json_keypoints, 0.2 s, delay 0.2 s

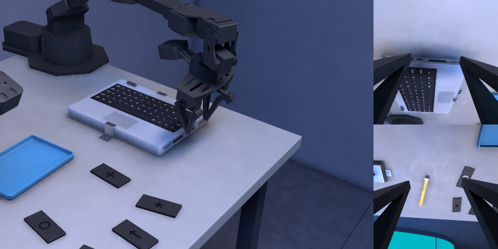R 376 -178 176, 1 -2 -100, 0 100 -2, 66. L 545 251 72, -20 4 -98, -13 -99 -1, 62. Camera 938 -631 634, -37 78 -51, 89 46 6
{"right": {"points": [374.7, -175.5, 295.7, 375.8, -221.1, 176.8, 376.1, -135.2, 174.8]}, "left": {"points": [568.9, 246.2, 189.2, 539.8, 210.4, 71.1, 550.8, 291.8, 72.3]}}

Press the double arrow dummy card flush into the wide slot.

{"right": {"points": [374.6, -175.4, 295.7, 375.8, -221.2, 176.7, 376.1, -135.2, 174.7]}, "left": {"points": [565.1, 244.3, 211.7, 544.1, 206.6, 91.8, 556.0, 291.4, 93.7]}}
